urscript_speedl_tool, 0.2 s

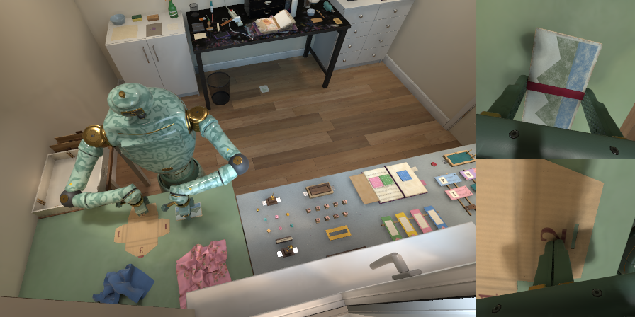R -539 1189 457, -1 100 -2, -48 1 88, 0. L -295 1135 432, -1 100 0, -19 0 98, 71. Base. Camera 1203, -3 84 55, 100 4 0

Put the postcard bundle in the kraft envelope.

speedl(in_tool([-0.077, -0.015, -0.001, 0.00, 0.01, -0.08]), a=5) # right
rq_move(243) # right
speedl(in_tool([0.000, 0.000, 0.000, 0.00, 0.00, 0.00]), a=5) # left
rq_move(101) # left
set_base([0.000, 0.000, 0.00])
